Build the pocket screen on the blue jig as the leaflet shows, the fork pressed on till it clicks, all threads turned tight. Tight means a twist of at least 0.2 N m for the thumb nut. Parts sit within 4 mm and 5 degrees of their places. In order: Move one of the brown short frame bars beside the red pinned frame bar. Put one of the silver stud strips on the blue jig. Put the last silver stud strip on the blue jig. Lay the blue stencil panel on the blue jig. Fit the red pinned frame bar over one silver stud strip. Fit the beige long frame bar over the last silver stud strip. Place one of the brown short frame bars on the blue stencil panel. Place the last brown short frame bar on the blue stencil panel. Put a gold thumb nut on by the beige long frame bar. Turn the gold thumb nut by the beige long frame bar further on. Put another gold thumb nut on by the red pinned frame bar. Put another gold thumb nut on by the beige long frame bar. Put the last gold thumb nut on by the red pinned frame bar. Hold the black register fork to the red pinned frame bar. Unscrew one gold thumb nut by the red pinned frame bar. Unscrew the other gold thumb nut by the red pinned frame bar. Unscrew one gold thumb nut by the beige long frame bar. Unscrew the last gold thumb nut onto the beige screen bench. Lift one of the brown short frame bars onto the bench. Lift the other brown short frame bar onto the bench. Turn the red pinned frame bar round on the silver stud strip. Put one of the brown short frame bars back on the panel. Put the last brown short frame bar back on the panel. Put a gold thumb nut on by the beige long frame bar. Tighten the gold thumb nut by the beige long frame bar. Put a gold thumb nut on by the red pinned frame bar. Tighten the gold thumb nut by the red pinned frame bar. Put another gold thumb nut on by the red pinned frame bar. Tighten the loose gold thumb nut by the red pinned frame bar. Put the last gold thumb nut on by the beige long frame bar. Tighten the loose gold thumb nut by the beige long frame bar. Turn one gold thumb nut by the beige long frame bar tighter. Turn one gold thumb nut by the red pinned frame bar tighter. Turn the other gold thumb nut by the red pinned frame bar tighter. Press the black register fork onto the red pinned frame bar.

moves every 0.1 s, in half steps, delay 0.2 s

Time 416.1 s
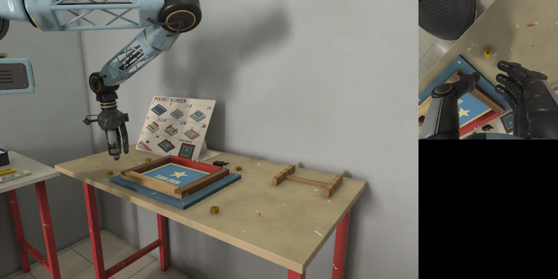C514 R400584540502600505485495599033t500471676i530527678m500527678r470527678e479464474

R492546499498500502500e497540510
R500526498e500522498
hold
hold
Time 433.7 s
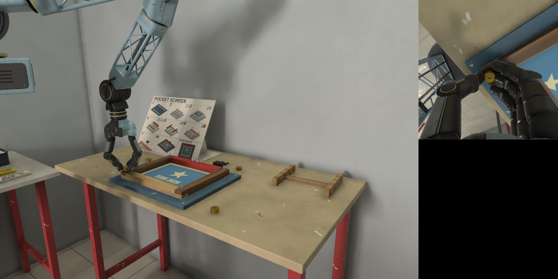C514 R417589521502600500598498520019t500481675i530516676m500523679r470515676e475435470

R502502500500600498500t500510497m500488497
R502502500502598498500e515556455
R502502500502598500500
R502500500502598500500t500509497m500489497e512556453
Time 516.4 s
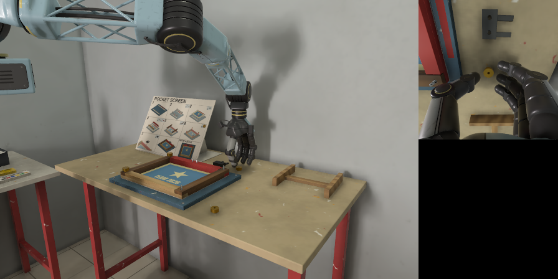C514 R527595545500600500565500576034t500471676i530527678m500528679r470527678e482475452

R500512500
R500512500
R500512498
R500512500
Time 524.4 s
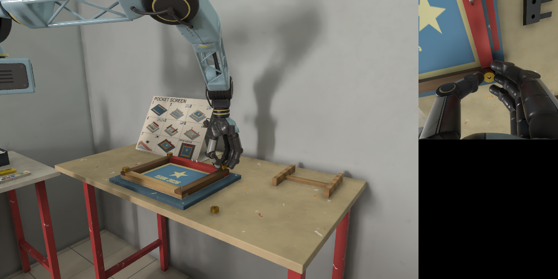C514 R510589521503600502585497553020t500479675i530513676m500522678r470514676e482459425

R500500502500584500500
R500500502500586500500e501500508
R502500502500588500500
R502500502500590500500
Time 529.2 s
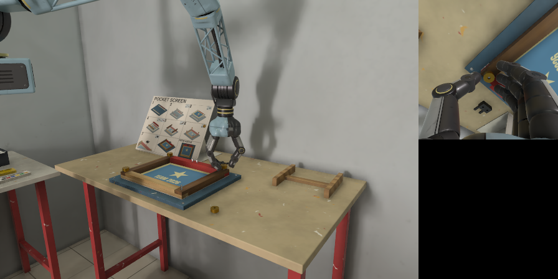C514 R511589521497600499402497481032t500472676i530526678m500527678r470525678e479437448

R498500500500406500500r500501500
R498500500500406502500
R498500502500406502500
R498502502500408500500
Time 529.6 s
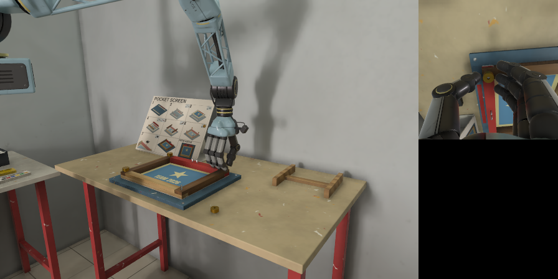C514 R511589521498600498435497424031t500472676i530526678m500526678r470526678e480441444

R498498502502408500500
R496500500500406502500
R498500500500406502500
R498502502500408500500
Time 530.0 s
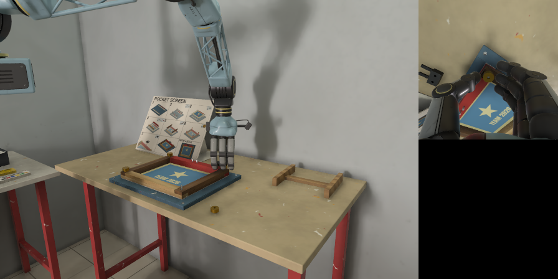C514 R511589522500600497495497400030t500472676i530526678m500526678r470526678e481445440

R498500498500410500500
R498498498500410500500
R500498498502410500500
R498500500502410502500
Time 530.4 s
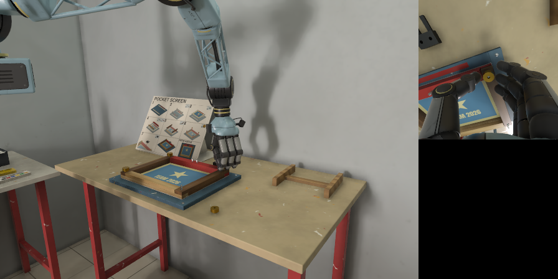C514 R510589521502600497563497422030t500472676i530526678m500526678r470526678e481448437

R498502498500410502500
R498500498500412500500
R498500498500414500500
R500500498500414500500e500514480
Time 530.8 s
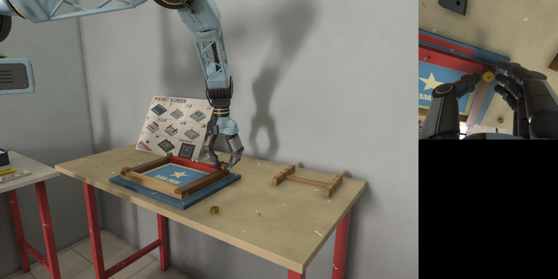C514 R510589521502600499595497467030t500472676i530526678m500526678r470526678e482450434

R500500498500414500500
R500500498500414502500
R500500498500414500500
R502502498500416500500
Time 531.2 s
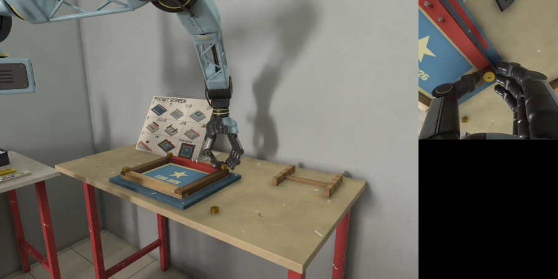C514 R510589521503600501596497527030t500472676i530526678m500526678r470526678e482452430

R502502500500434500500
R500500500500466500500
R500500500500490500500
hold
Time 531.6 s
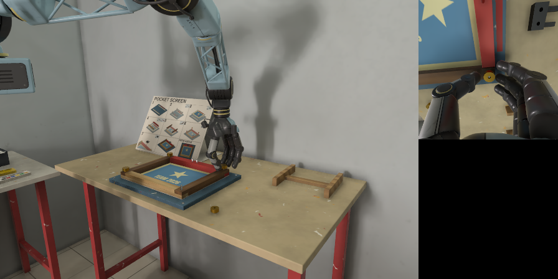C514 R510589521502600502570497571030t500472676i530526678m500526678r470526678e482454428

hold
R500500500500520502500t500501500i500499500m500498500r500499500
R500498502500542502500t500505500i500496500m500495500r500496500
R500498502500564500500m500495500e500480520
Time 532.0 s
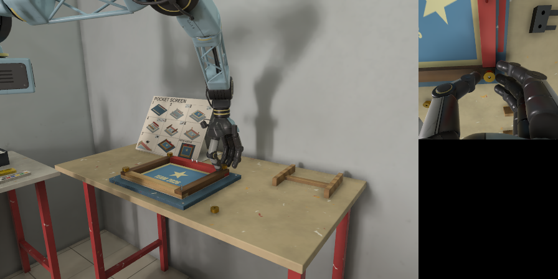C514 R510589521502600502569497572030t500472676i530526678m500526678r470526678e482454428

R498500502500578500500i500496500m500498500r500496500
R498500502500586500500t500505500i500496500m500500499r500496500
R498500502500586500500i500496500r500496500
R500500500500586498500t500503499i500499500m500496499r500499500
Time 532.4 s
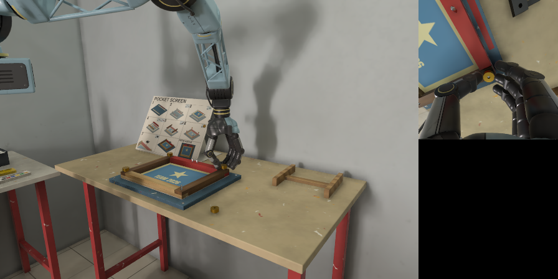C514 R510589521502600501595498532024t500476676i530522678m500524679r470522678e482451431

R500500502500586498500t500506497i500499499m500494499r500498499
R500498504500588500500t500510495i500497498m500492498r500497498
R502498502500590500500t500510496m500492498
R502500502500590500500t500510496i500496499m500490497r500496499
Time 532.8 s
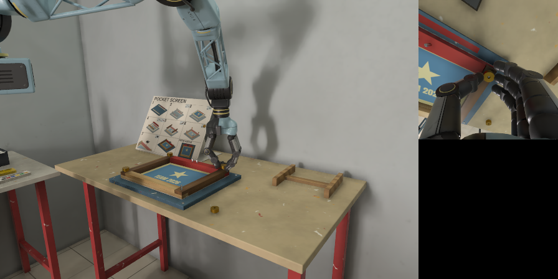C514 R510589521503600500596497472021t500479675i530519677m500523678r470519677e481448434

R502498502500590498500t500510497r500498500
R504498500500590498500
R504498500500590500500r500499500
R504498500500590500500
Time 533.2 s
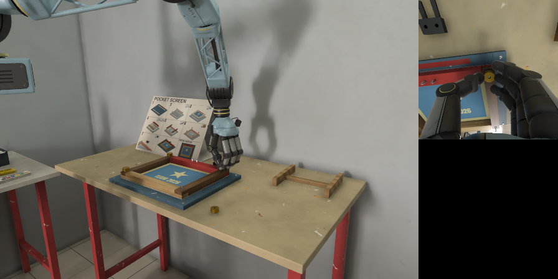C514 R510589522502600498561498421020t500480675i530515676m500523678r470516676e481446439

R504500498500592500500m500489497
R504498498500594498500r500499500
R504498496500594498500
R504500496500594500500i500499500
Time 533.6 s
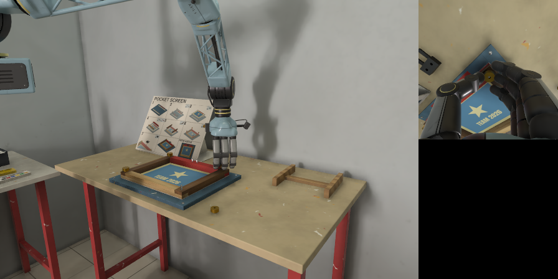C514 R510589522500600498493498400019t500480675i530515676m500523678r470515676e480442443

R504500496500594500500
R502500496498596500500
R502498496498596500500
R503498494500596500500
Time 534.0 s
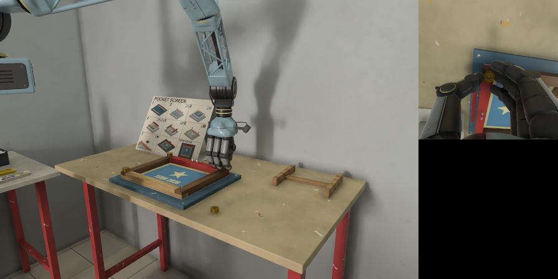C514 R511589522499600499439498421019t500480675i530514676m500523678r470514676e480440446

R503500494500596500500
R501498494500598500500
R500500496498600500500
R500500496498600500500
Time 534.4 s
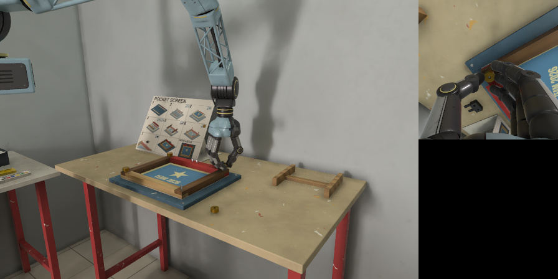C514 R511589522498600500403497477019t500481675i530514676m500523679r470514676e479436451

R498498496500600500500m500487496
R498498496500602498500
R498498498500602500500
R498498498498604500500e480470552
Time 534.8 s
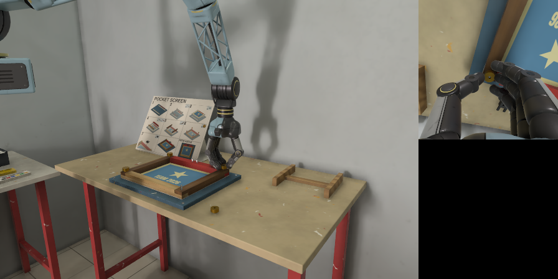C514 R511589521498600501411497546019t500481675i530514676m500523679r470514676e477431457

R496500498500606500500
R496498500500606500500
R496498500500592500500
R498498500498554500500
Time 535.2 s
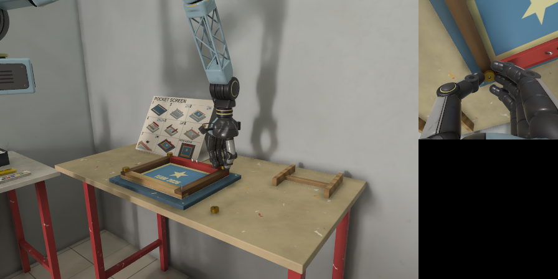C514 R511590521499600503465497594019t500481675i530514676m500523679r470514676e473425466

hold
hold
R500498500500488500500t500507498m500489497
R500498500500474500500t500503499m500495499
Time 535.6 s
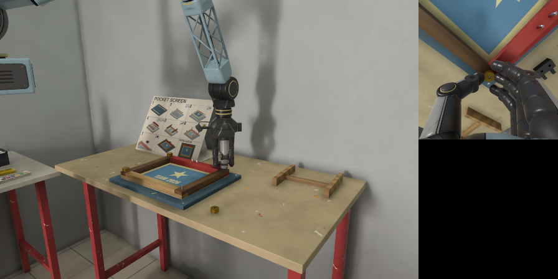C514 R511589521500600502498498600019t500481675i530514676m500523679r470514676e470422473

R500498500500444500500t500499500m500501500
R502498500500414500500i500501500r500501500
R502498500500398500500i500502500m500501500r500502500
R502500500500398500500t500499500m500501500
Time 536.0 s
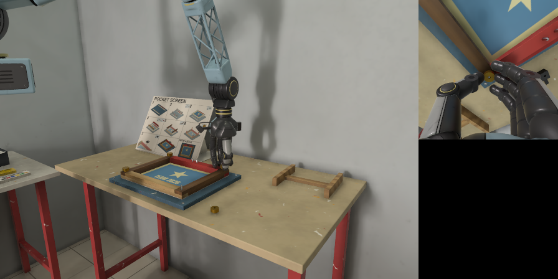C514 R511589521499600502471498596021t500479675i530514676m500524679r470514676e471423470

R502502502500400502500t500498499i500503500m500502499r500503500
R502500502500400502500t500494500i500507501m500505500r500507501
R500500500500400502500t500494500i500508501m500503499r500508501
R500500500502402500500i500508502m500501500r500507502
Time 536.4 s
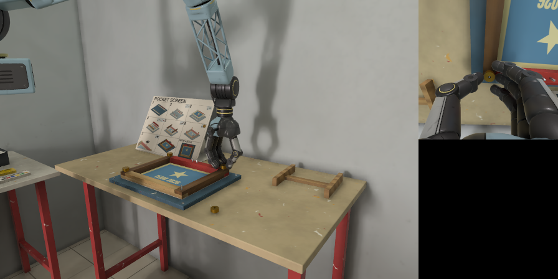C514 R511589521498600501415498553025t500478675i530516676m500526679r470517676e475428460

R500500502502402500500m500498499r500505501
R500502502500402500500i500503501m500498500
R500500502500404500500
R498502504500404500500i500501500
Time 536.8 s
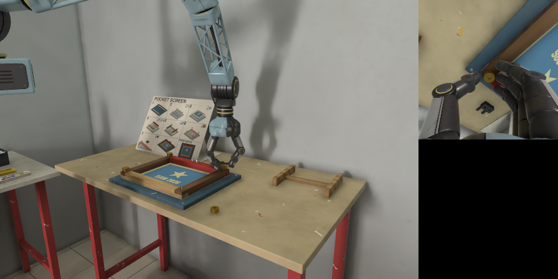C514 R511589521498600499401498485032t500473675i530524678m500528678r470525678e478434452

R500500502500404500500
R498500502500404500500
R498500500500406502500
R498500500500406502500
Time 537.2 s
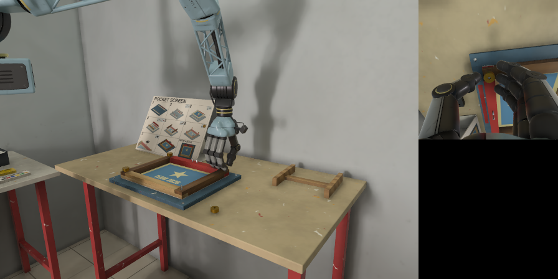C514 R511589522499600498432498426031t500472675i530525678m500527678r470526678e480439447

R498500500500408500500t500499500
R496500502502408500500
R496500500500408500500
R498500498500408500500
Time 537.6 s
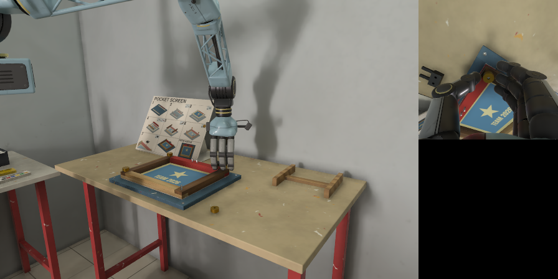C514 R511589522500600497492497400031t500472675i530526678m500527678r470526678e481443443

R500500500500408500500
R498500500500408502500
R498500498500410502500
R498500498500410502500
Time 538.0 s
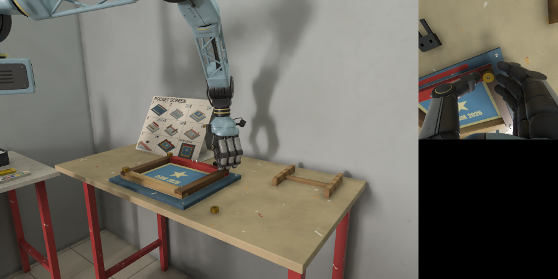C514 R511589522502600498554497416032t500472675i530526678m500527678r470526678e481446439

R500500500502412500500
R498500500500414500500
R498500498500414500500
R500500498500414500500
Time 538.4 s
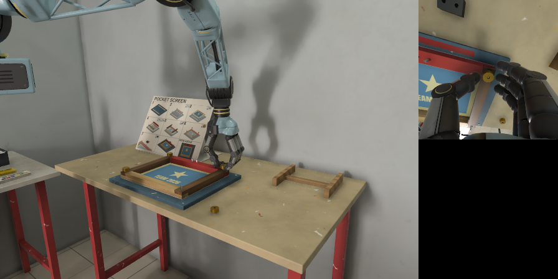C514 R510589522502600500593498464032t500472675i530526678m500527678r470526678e481449435

R500500498500414502500
R500500498500414502500
R500502498500414500500
R500502498500418500500
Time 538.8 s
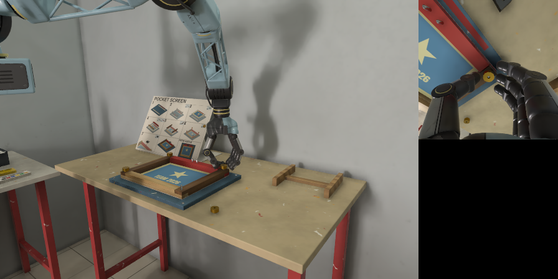C514 R510589521502600501597498524032t500472675i530526678m500527678r470526678e482451432

R500502498500442500500
hold
R500500500500494500500
hold
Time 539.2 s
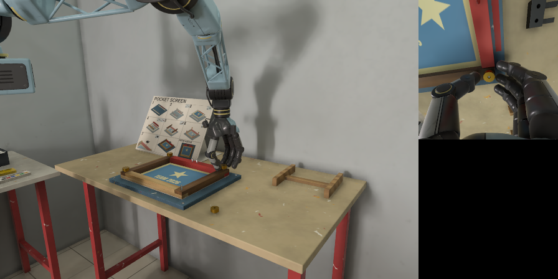C514 R510589521502600502575498566032t500472675i530526678m500527678r470526678e482453429

hold
R498500500500520500500t500502500i500498500m500497500r500498500
R498500502500542500500t500504500i500496500m500495500r500496500
R498500502500564500500i500496500m500495500e500482520
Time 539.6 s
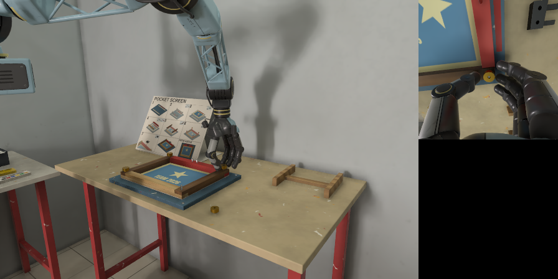C514 R510589521502600502575498567032t500472675i530526678m500526678r470526678e482453429

R498500502500578500500t500504500i500496500m500499499r500496500
R500498502500584500500t500504500i500496500m500500499r500496500
R500498500500586500500t500504500i500496500r500496500
R500498502500588498500t500499500i500501500m500499500r500501500
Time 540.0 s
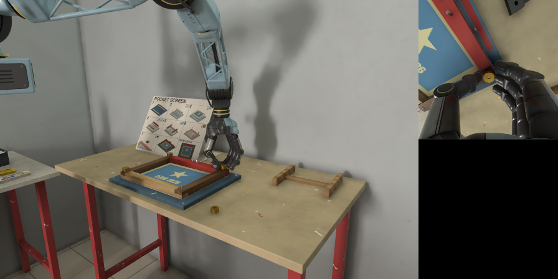C514 R510590521502600501597498526025t500476675i530521678m500524678r470521678e482450432

R500500502500588498500t500503499i500499500m500496500r500499500
R500500502500588500500t500508497i500497499m500494499r500497499
R502500502500588500500t500512496i500494498m500492498r500494498
R502500502500590500500
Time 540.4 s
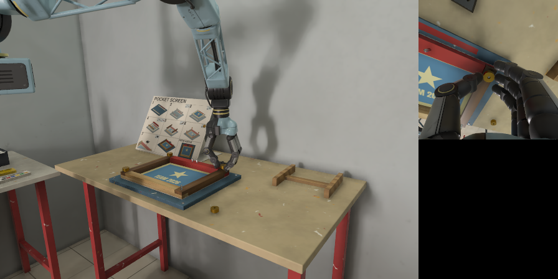C514 R510589521502600499594498465023t500477675i530520678m500523678r470520678e481447436

R502500500500590498500t500510497i500496499m500492498r500496499
R502500500500592498500m500491498
R502500498500592500500
R502500498500592500500i500499500m500490497r500499500
